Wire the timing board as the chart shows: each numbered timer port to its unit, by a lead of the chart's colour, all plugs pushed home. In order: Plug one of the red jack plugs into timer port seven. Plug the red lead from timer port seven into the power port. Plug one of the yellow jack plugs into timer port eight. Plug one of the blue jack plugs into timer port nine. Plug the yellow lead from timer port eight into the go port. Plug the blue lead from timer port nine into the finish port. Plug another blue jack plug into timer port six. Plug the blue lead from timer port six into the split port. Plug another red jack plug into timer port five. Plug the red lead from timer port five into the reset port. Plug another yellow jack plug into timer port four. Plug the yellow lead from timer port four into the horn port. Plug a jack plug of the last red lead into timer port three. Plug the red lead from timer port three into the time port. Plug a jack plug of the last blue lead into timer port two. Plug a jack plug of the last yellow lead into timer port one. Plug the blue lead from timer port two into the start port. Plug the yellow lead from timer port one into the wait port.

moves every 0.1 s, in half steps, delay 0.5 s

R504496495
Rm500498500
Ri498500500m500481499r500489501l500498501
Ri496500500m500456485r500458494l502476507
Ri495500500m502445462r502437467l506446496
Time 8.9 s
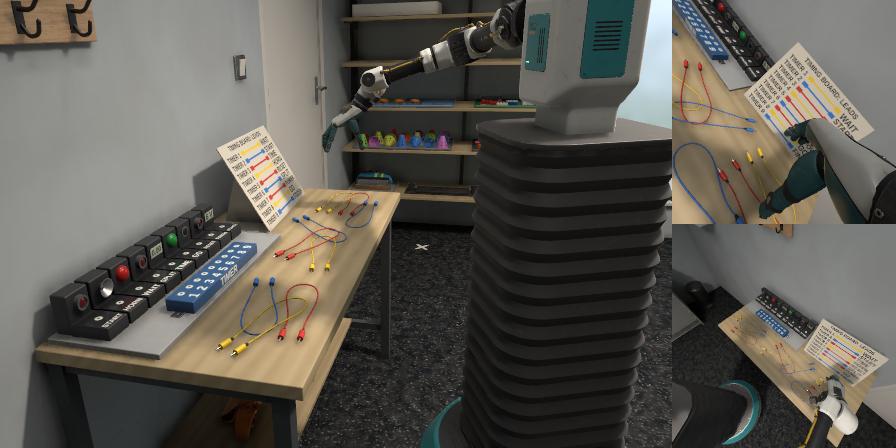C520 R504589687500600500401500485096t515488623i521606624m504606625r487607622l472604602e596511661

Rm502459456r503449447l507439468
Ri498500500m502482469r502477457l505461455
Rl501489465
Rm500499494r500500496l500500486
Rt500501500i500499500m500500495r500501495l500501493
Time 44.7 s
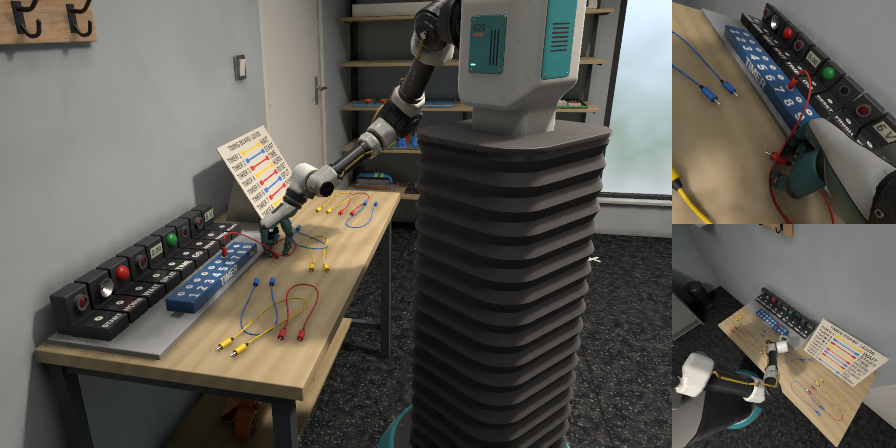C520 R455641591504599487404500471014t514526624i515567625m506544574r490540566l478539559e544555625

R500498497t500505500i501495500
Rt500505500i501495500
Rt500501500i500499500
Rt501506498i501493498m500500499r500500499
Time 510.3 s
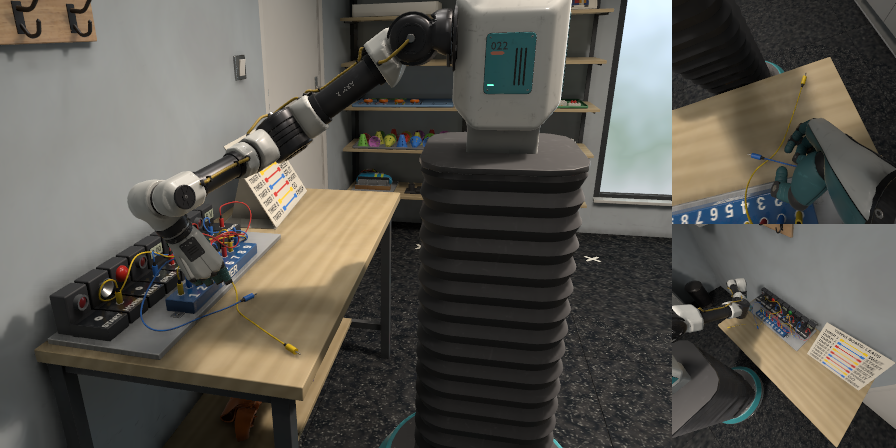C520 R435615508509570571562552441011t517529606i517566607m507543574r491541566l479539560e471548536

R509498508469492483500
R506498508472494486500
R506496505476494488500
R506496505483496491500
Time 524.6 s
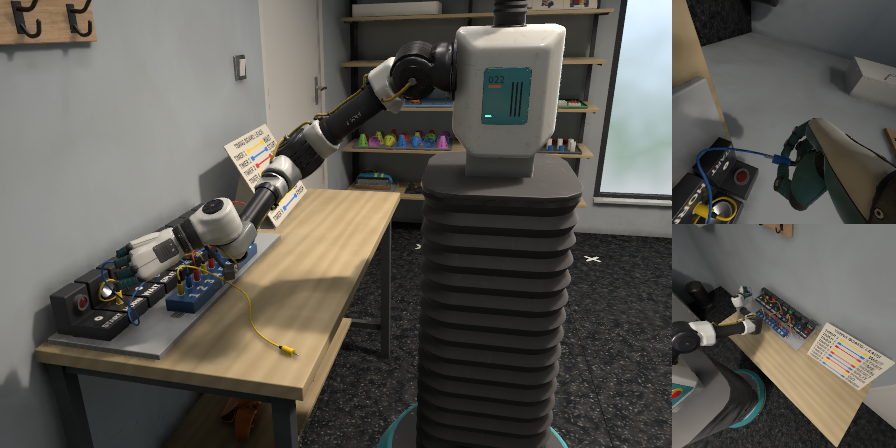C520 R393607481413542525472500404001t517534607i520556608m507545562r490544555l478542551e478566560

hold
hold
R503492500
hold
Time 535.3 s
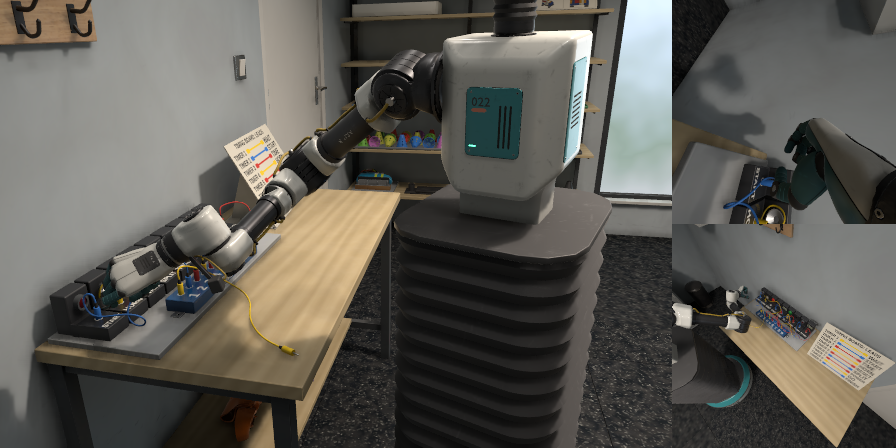C520 R396617473443574537438491422012t517528607i517566608m506544574r490540566l479539560e482569540

R555496453478500469500
R555496453480502467500
R555496453481502469500
R550496457482500473500
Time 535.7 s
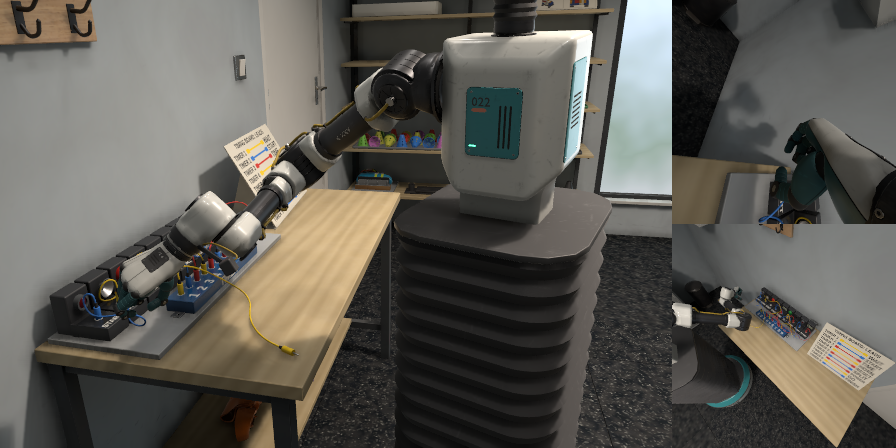C520 R409617463463589525436494424012t517528607i517566608m506544574r490540566l479539560e480567540

R542498463485500477500
R531498474489500483500
R519498483493500490500
R511498491496500495500
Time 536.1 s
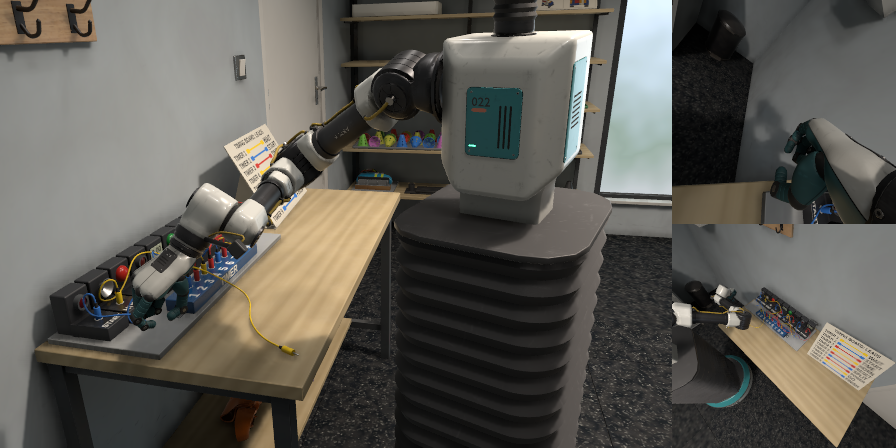C520 R423617451488599509434498425012t517528607i517566608m506544574r490540566l479539560e479568538

hold
hold
hold
hold
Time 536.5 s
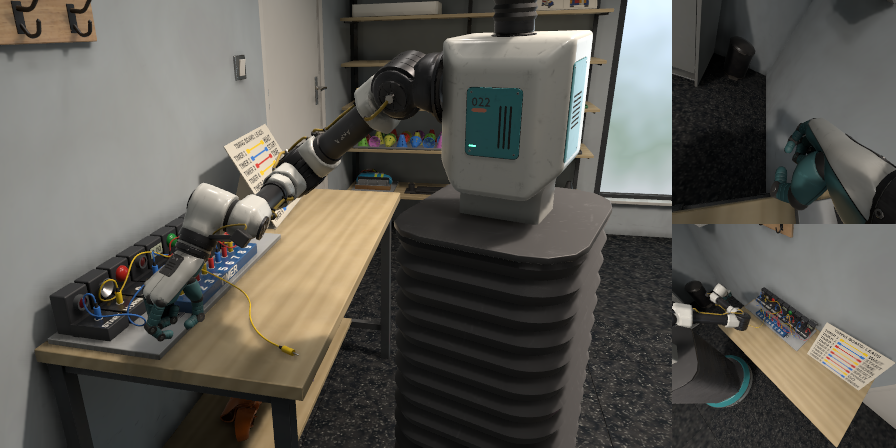C520 R431617444502600499434501425012t517528607i517566608m506544574r490540566l479539560e480570537

hold
R500500497
hold
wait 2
B497499498
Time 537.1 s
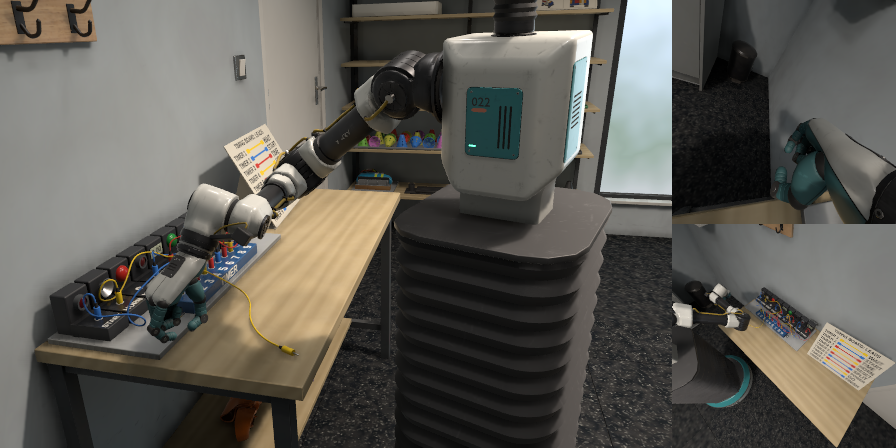C520 R432617443504600498434501425012t517528607i517566608m506544574r490540566l479539560e480570537

B490496492
R501496502 B480491484
B469487477
B462485472
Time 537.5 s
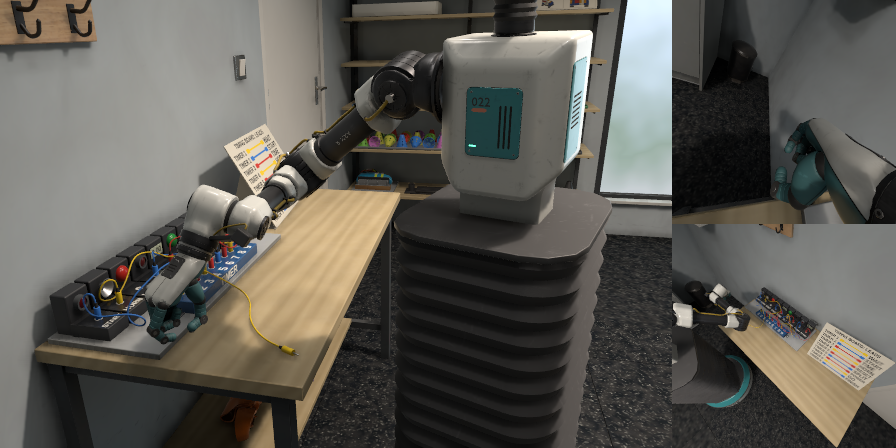C520 R432617443504600498434501425012t517528607i517566608m506544574r490540566l479539560e480571536

B459483469
B459483469
B462484472
B468487476
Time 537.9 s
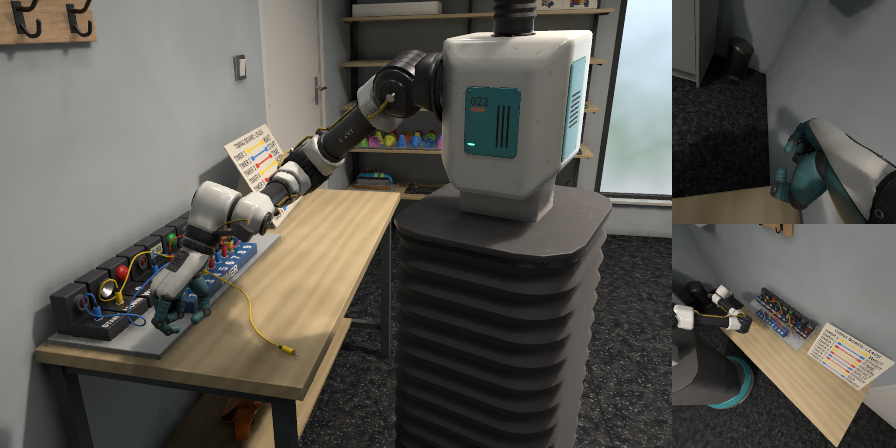C520 R432618457504600498431501428012t517528607i517566608m506544574r490540566l479539560e484570549

B477491482
B488495490
hold
hold
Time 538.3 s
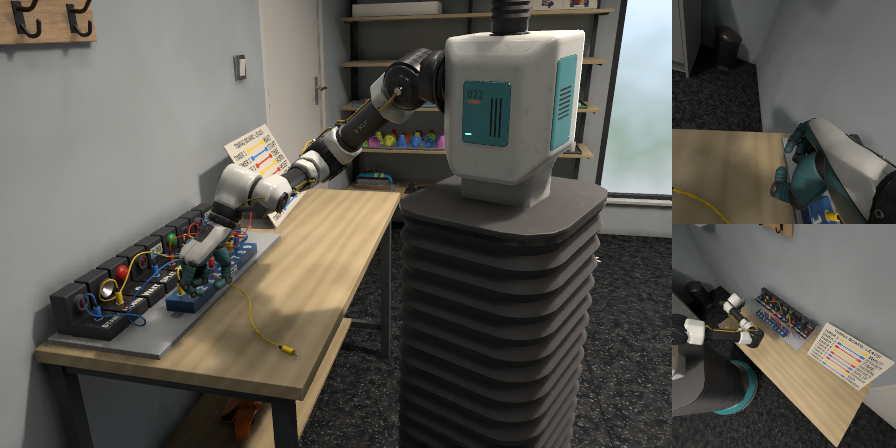C520 R436617489503600497424501435012t517528607i517566608m506544574r490540566l479539560e496571574

hold
hold
hold
hold
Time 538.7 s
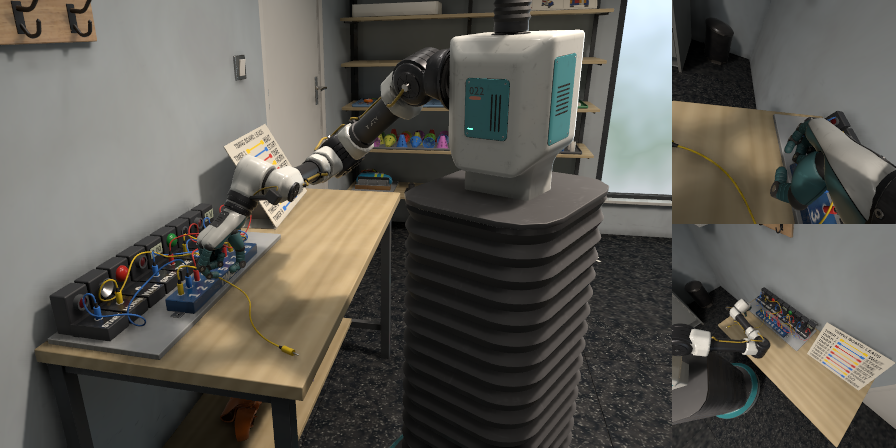C520 R438617501503600497422501437012t517528607i517566608m506544574r490540566l479539560e501572583

hold
hold
R510500490498498497500
R521504481494496495500
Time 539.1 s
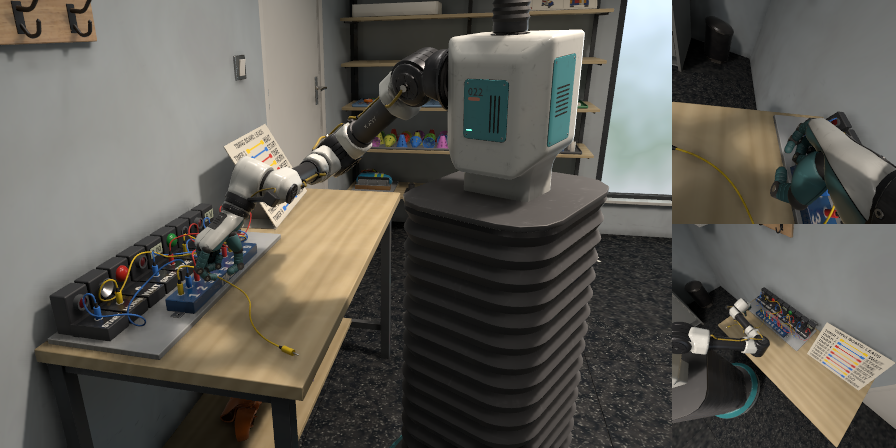C520 R438617500503600498422501437012t517528607i517566608m506544574r490540566l479539560e501571584

R537508469490492490500
R550514457486486485500
R563518444481484482500
R571522438479482479500
